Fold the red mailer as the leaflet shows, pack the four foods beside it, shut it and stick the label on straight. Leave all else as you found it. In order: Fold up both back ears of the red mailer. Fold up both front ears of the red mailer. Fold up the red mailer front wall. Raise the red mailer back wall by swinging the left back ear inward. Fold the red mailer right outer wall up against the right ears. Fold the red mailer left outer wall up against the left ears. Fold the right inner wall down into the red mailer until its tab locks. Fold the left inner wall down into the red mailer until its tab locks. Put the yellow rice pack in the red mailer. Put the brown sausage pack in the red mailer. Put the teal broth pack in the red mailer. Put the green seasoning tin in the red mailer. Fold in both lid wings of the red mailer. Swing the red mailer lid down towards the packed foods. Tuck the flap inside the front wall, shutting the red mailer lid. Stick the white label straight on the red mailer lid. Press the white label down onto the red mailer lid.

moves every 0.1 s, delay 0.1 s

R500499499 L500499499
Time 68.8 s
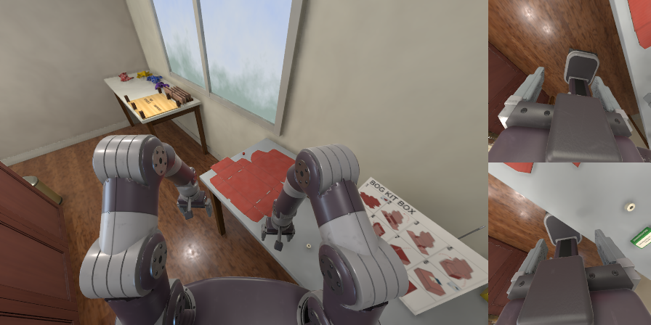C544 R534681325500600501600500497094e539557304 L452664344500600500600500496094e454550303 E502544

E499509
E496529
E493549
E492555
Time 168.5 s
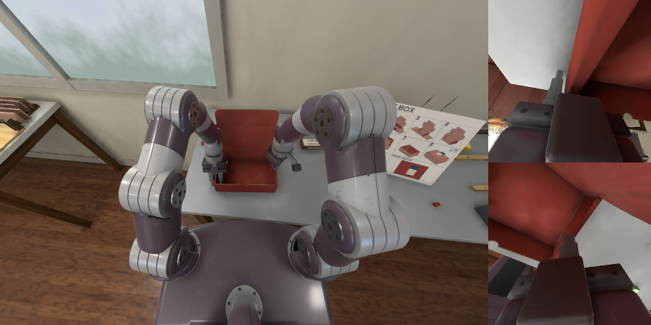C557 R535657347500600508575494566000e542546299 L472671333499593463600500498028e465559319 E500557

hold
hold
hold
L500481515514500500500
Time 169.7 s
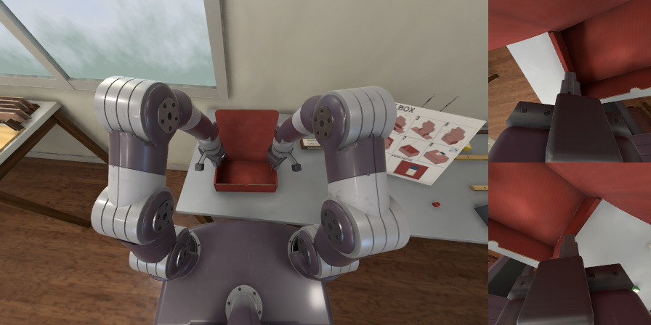C557 R535657347500600508575494566000e542546299 L472655348501600509581505442000e463543301 E500557

L500510501
L500511500
L500512500500500500500
L500516500
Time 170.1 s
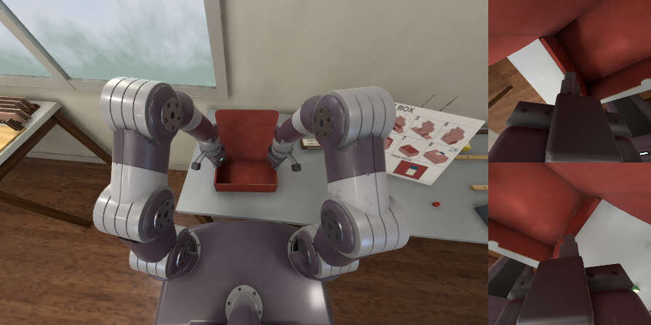C557 R534657347500600509575494566000e542546300 L472657349501599510573506432000e463545303 E500557

L499519500
L499519500
L499518500
L499514500
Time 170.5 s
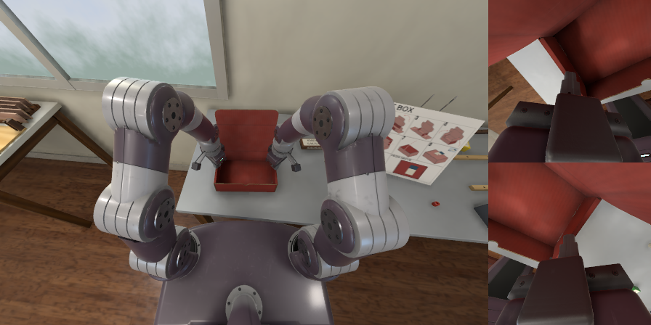C557 R534657348500600509575494566000e542546301 L472657349501599510572507431000e463545304 E500557

L499510500
L499509500
hold
hold
R500502500 L500502500
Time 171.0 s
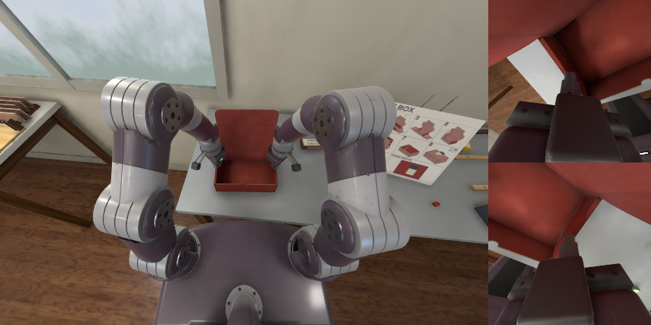C557 R535657347500600509575494566000e542546300 L472657349501600510572506431000e463544303 E500557

R498495499499503500500 L496495499
R485485492499514501500 L481485494499499500500
R470478484499528501500 L462478486498499500500
R458481477498538501500 L448481481497499500500
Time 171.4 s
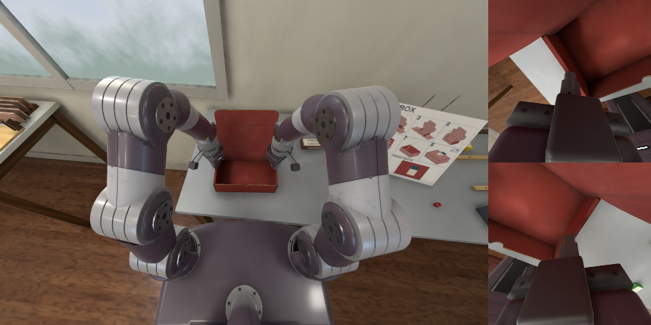C557 R532654344500600507580496560000e541544295 L469654346500600508573505431000e461542298 E500557

R452489474497543502540 L440490480496500500500
R451495475496544502540 L438496481496500501500
R453497476496544502540 L440497481496499501500
R462497479497536502532 L451497483497499501500
